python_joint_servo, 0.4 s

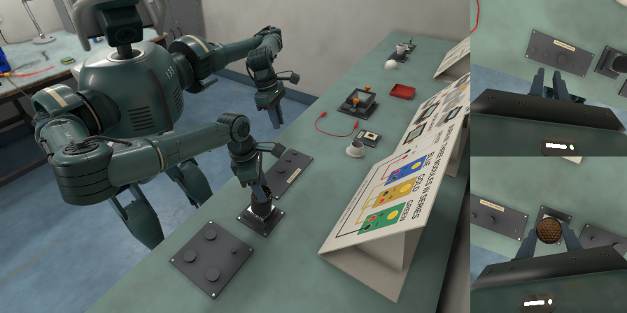R joints 105 15 -103 102 -95 66 55, 458 36 120, 29 18 -94, 55 -84 0, 49. L joints 92 76 -78 141 -98 93 72, 353 272 158, 34 5 -94, 14 -99 0, 18. Torso joints 325. Base. Camera 728 -381 671, -49 57 -66, 77 63 -3
right.servo_j([1.826, 0.270, -1.802, 1.776, -1.650, 1.159, 0.964])
right.gripper.move(0.049)
left.servo_j([1.603, 1.322, -1.360, 2.460, -1.710, 1.618, 1.255])
left.gripper.move(0.018)
torso.move(0.325)
base.move(0.000, 0.000, 0.000)

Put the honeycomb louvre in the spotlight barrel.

right.servo_j([1.820, 0.272, -1.807, 1.779, -1.659, 1.154, 0.968])
right.gripper.move(0.047)
